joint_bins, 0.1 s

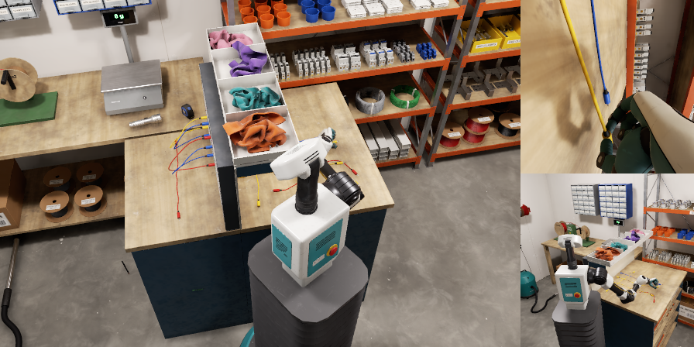R joints 17 33 62 -24 -46 12, 472 -655 28, -16 -72 -67, 96 -27 6, 1, tips 17 35 106, 19 58 109, 6 44 68, -10 40 60, -21 40 55. Torso joints 408. Base. Camera -672 673 1691, 54 -41 -73, -63 -77 -3

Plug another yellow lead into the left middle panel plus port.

128 134 142 138 116 111 0 127 125 130 127 131 130 128 128 127 128 129 127 128 128 128 128 128 128 128
